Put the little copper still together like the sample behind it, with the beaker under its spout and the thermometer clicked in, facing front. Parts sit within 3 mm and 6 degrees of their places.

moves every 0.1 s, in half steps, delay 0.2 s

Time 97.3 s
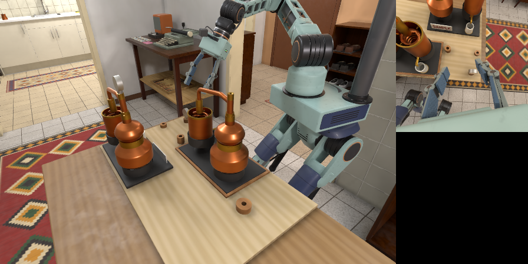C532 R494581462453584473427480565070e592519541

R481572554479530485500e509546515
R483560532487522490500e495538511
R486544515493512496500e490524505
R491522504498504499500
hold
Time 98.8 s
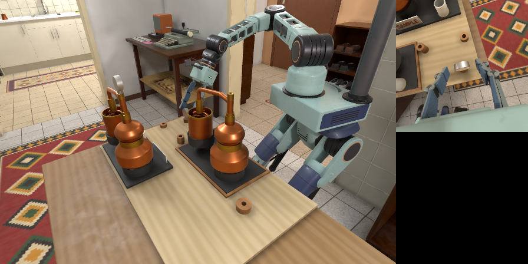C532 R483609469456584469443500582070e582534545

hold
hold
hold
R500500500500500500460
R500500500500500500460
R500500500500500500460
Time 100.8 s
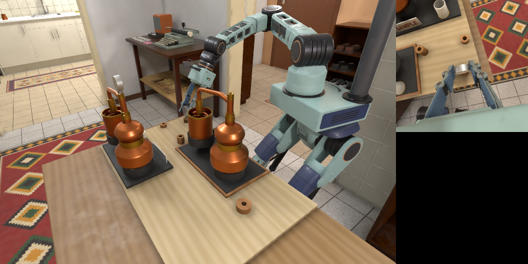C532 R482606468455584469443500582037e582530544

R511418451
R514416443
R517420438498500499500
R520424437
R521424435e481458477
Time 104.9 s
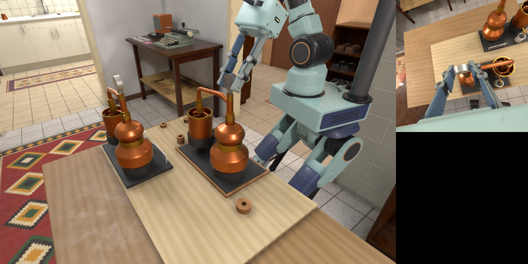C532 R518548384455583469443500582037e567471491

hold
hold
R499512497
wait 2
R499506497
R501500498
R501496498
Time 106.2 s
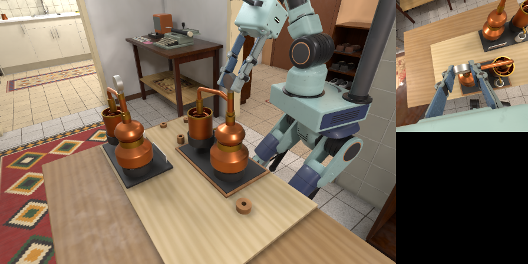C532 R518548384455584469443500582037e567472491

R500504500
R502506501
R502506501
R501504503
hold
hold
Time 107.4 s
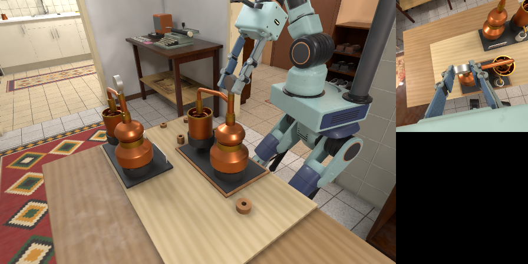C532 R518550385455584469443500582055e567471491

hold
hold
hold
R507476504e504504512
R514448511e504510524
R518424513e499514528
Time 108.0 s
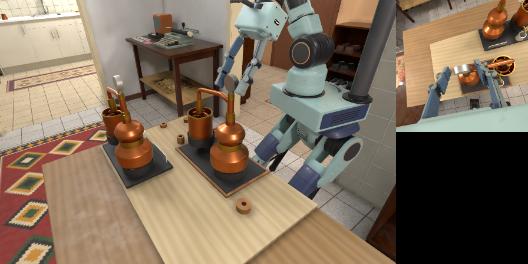C532 R519546385455584469443500582064e567472492

R516410512e498512522
R514404511e499508513
R513408510e500502507
R512424507e502500501
R509446505
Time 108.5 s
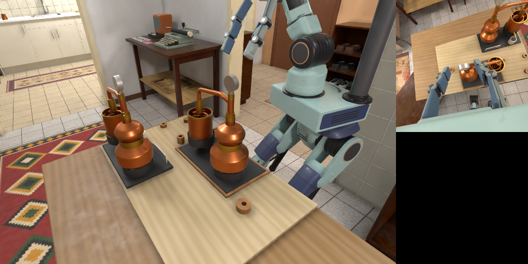C532 R523524388455584469443500582064e567475497

R503470502
hold
hold
hold
hold
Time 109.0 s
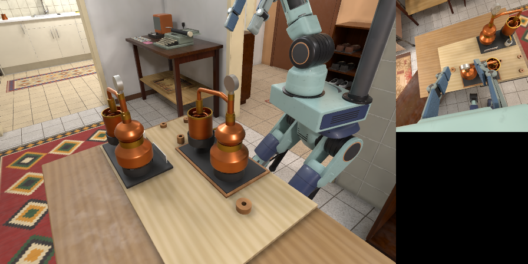C532 R524517389455584469443500582064e567474497

hold
hold
hold
hold
hold
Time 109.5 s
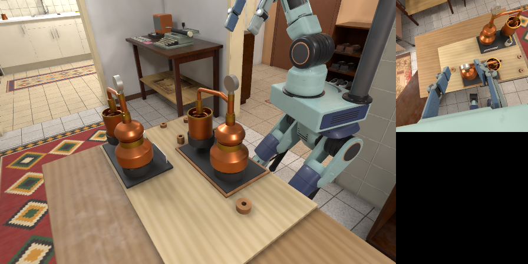C532 R524517389455584469443500582064e567474497

hold
hold
hold
hold
hold
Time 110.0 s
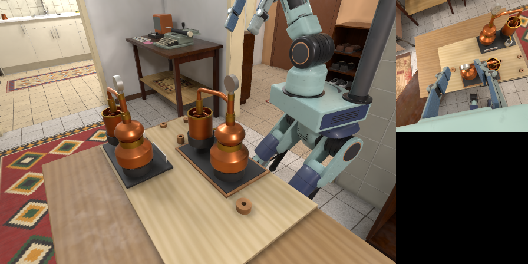C532 R524517389455584469443500582064e567474497

done
